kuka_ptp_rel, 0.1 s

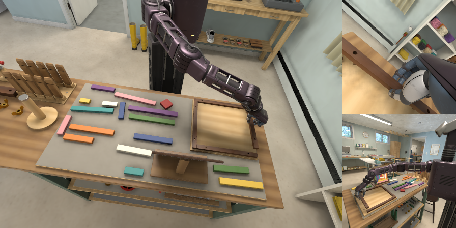R joints 84 -4 -101 46 108 -43 -22, 589 161 76, -2 2 -100, 43 90 1, 13, tips 13 26 104, 20 51 105, 5 51 105, -8 34 48, -18 34 44. Torso joints 649. Base. Camera 841 -367 665, -53 26 -81, 32 94 9

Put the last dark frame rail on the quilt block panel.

PTP_REL {A1 -0.34, A2 -0.64, A3 0.88, A4 -1.14, A5 -0.53, A6 -0.51, A7 -0.50}
GRIP(0.0)
SET_torso({t1 -1.0})
